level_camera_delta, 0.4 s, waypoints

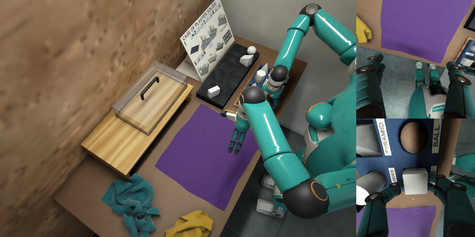R 417 1062 709, 0 100 -2, 85 -1 -53, 41, tips 0 -29 145, 12 29 146, -12 29 147. L 200 824 419, 0 100 0, 35 0 94, 126, tips 0 75 145, 12 -74 147, -12 -74 147. Base. Camera 1121, -3 86 51, 100 4 0

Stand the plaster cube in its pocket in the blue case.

R500506499500500500485t500515495i500488497m500487497 B500500500
